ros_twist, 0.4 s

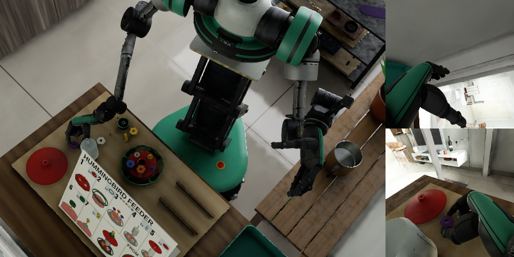R 533 -355 47, 74 9 -67, 12 -99 0, 14, tips 15 26 124, 15 66 125, 7 44 69, -10 40 61, -21 40 55. L 530 322 673, 83 -55 10, -55 -78 31, 96, tips 15 12 123, 21 -106 124, 4 -106 125, -13 -107 122, -28 -104 102. Base. Camera 1011 224 1628, -43 -13 -89, -47 88 10

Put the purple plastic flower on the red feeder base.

right_twist: {linear: {x: -0.113, y: 0.080, z: 0.150}, angular: {x: 0.00, y: 0.00, z: 0.09}}
right_gripper: {position: 0.000}
right_thumb: {thumb_x: 0.000, thumb_y: 0.000, thumb_z: 0.000}
right_index: {index_x: 0.000, index_y: 0.000, index_z: 0.000}
right_middle: {middle_x: 0.000, middle_y: 0.000, middle_z: -0.007}
right_ring: {ring_x: 0.000, ring_y: 0.001, ring_z: -0.007}
right_little: {little_x: -0.002, little_y: -0.001, little_z: -0.006}
left_twist: {linear: {x: 0.000, y: 0.000, z: 0.000}, angular: {x: 0.00, y: 0.00, z: 0.00}}
left_gripper: {position: 0.096}
left_thumb: {thumb_x: 0.000, thumb_y: 0.000, thumb_z: 0.000}
left_index: {index_x: 0.000, index_y: 0.000, index_z: 0.000}
left_middle: {middle_x: 0.000, middle_y: 0.000, middle_z: 0.000}
left_ring: {ring_x: 0.000, ring_y: 0.000, ring_z: 0.000}
left_little: {little_x: 0.000, little_y: 0.000, little_z: 0.000}
cmd_vel: {linear: {x: 0.000, y: 0.000}, angular: {z: 0.000}}
